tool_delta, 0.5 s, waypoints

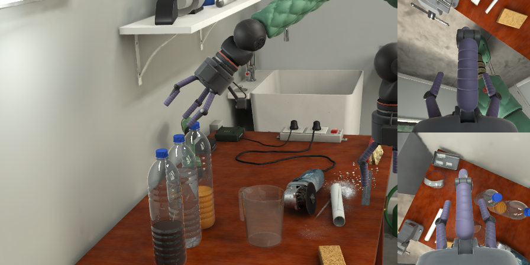R -66 404 1517, -70 70 -10, -48 -36 80, 73. L 357 500 1241, 0 100 0, -61 0 79, 102. Camera 795, -2 29 96, 100 6 0

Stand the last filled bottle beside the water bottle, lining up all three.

R501500495501500500500 L500500500
